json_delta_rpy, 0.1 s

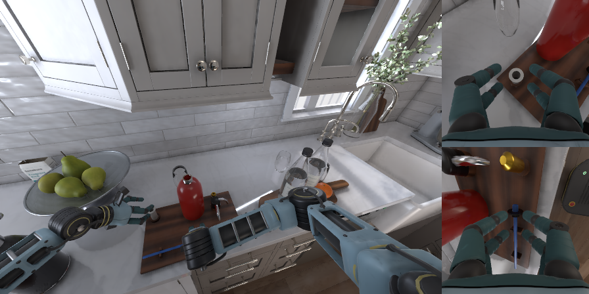R 376 -7 73, 42 1 -91, -91 -2 -42, 23, tips 19 -20 131, 19 19 131, -19 19 131, -19 -19 131. L 528 186 126, 50 -51 -71, -71 -70 0, 43, tips 19 30 131, 19 -30 131, -19 -30 131, -19 30 131. Base. Camera 138 -21 663, 78 -21 -60, -26 -97 0

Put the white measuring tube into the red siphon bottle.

{"right": {"position": {"x": 0.8, "y": -0.1, "z": -2.2}, "grip": 0.21}, "left": {"position": {"x": 1.5, "y": -1.7, "z": -1.9}}}
